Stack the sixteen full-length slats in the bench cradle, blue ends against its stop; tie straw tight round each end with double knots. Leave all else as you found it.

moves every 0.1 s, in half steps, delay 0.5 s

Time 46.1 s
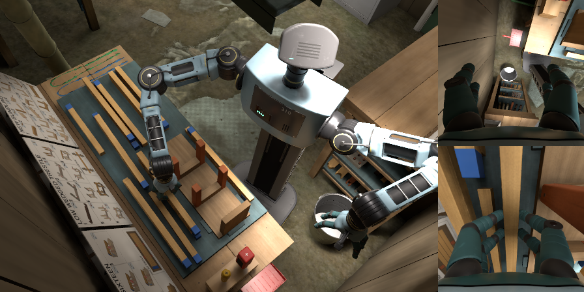C562 R464837382500600500579500561019t519483631i519518631m481518631r481483631e453759455 L601769319500600500425500566112t519566631i519434631m481434631r481566631e666721360

R500402502
R500432504
R502460504
R509480507
R532492515
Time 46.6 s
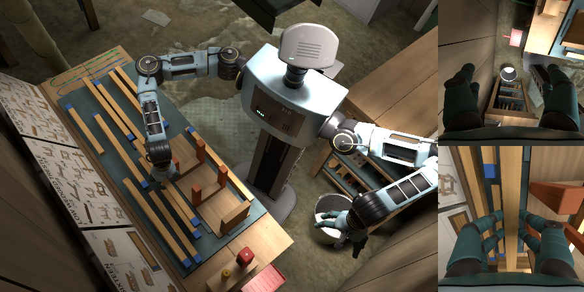C562 R464814382500600500579500561019t519483631i519518631m481518631r481483631e451751457 L601769319500600500425500566112t519566631i519434631m481434631r481566631e666721360

R559496526
R591498541500498500500
R612498551e499492510
R610500551
R595500545500498498500
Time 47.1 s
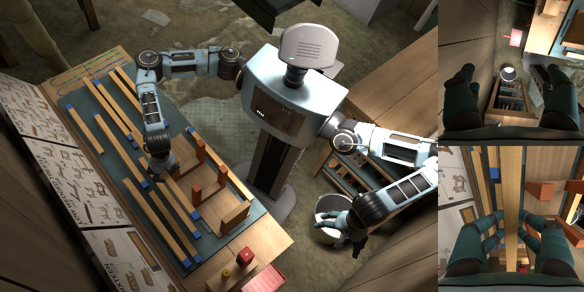C562 R465800382500600500579500561019t519483631i519518631m481518631r481483631e451746458 L601769319500600500425500566112t519566631i519434631m481434631r481566631e666721360

R566500531
R538500518
R517506508
R507512505
R502518504
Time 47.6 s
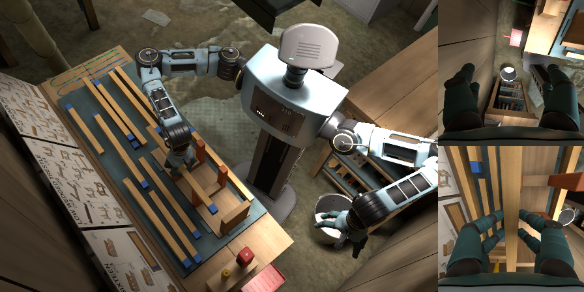C562 R481800389499600500579501561019t519483631i519518631m481518631r481483631e451746459 L601769319500600500425500566112t519566631i519434631m481434631r481566631e666721360

R500520504
hold
R500508502
hold
hold
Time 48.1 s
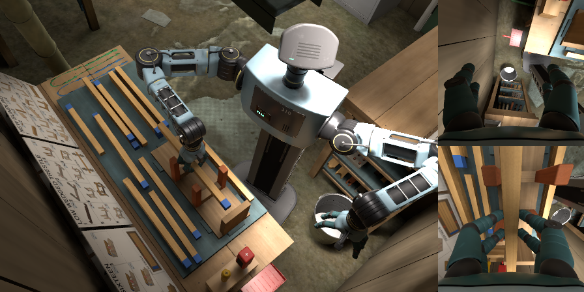C562 R490801393500600500579500562019t519483631i519518631m481518631r481483631e451746459 L601769319500600500425500566112t519566631i519434631m481434631r481566631e666721360

hold
R496516500495498507500
R492538499491496511500
R490574499491498511500
R494600501
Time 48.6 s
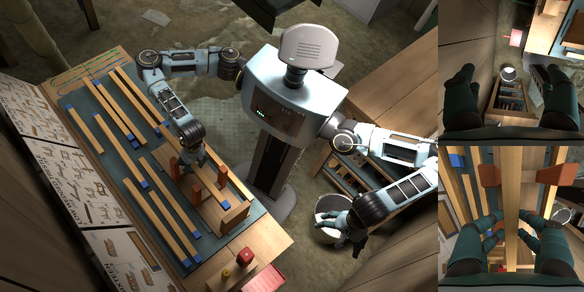C562 R490804393500600500579500562019t519483631i519518631m481518631r481483631e451747459 L601769319500600500425500566112t519566631i519434631m481434631r481566631e666721360

R496616502
R500618502e505542487
R500604504
R500584504
R502558500
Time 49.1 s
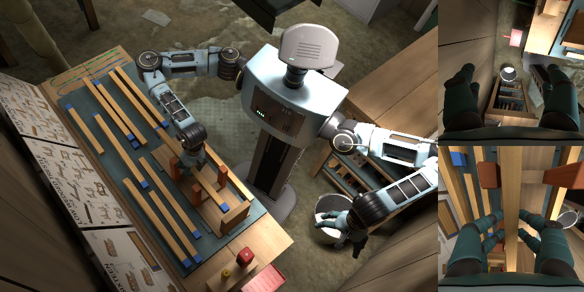C562 R488811392496600496578506563019t519483631i519518631m481518631r481483631e451749459 L601769319500600500425500566112t519566631i519434631m481434631r481566631e666721360

R499536494
R499520494
R499508494
hold
R500500500
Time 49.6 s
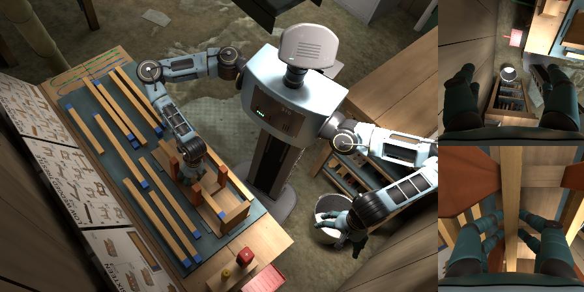C562 R488832392495600496578506563019t519483631i519518631m481518631r481483631e452757457 L601769319500600500425500566112t519566631i519434631m481434631r481566631e666721360

hold
hold
Rt500505498i500491497m500491497r500508497
Rt500499500i500499500m500499500r500499500
Rt500498500i500502500m500502500r500498500
Rt500496500i500504500m500504500r500496500
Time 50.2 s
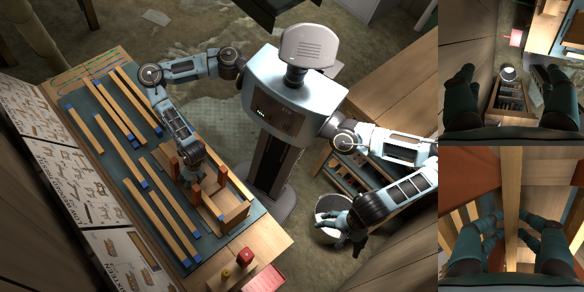C562 R488836391495600496578507563019t519483631i519518631m481518631r481483631e453760456 L601769319500600500425500566112t519566631i519434631m481434631r481566631e666721360

Rt500492500i500508500m500508500r500492500
Rt500492500i500508500m500508500r500492500
Ri500505500m500505500r500494500
hold
R500498502
R500492502
R498474500
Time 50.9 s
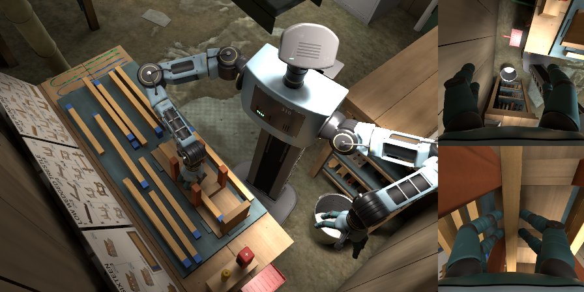C562 R488836390495600496578507563028t519479631i519522631m481522631r481479631e453760456 L601769319500600500425500566112t519566631i519434631m481434631r481566631e666721360

R496448496
R482418482504500498500
R464392460507500491500
R439384432509500489500
R420390406
